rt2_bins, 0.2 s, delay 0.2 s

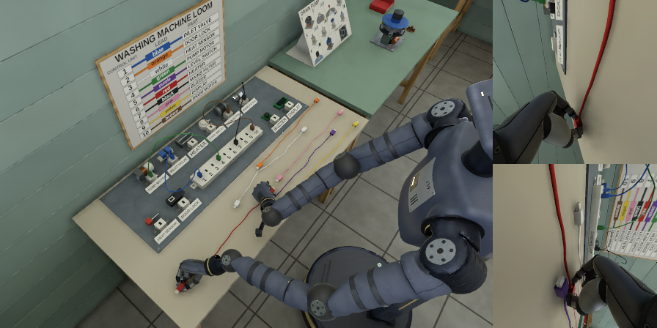R 545 -94 12, -27 -74 -62, 94 -34 0, 11, tips 15 29 124, 15 65 125, 7 44 69, -10 40 62, -22 40 56. L 717 367 12, 27 72 -64, -94 35 0, 4, tips 15 -34 124, 15 -61 125, 7 -45 63, -10 -43 56, -22 -42 51. Base. Camera 430 617 1194, 17 -56 -81, -94 -33 3

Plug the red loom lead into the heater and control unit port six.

0 128 128 128 128 128 130 233 129 129 128 129 126 128 127 128 131 128 128 131 129 128 129 128 128 128 128 128 128 255 128 128 128 128 128 128 128 128 128 128 128 128 128 128 128 128 128 128
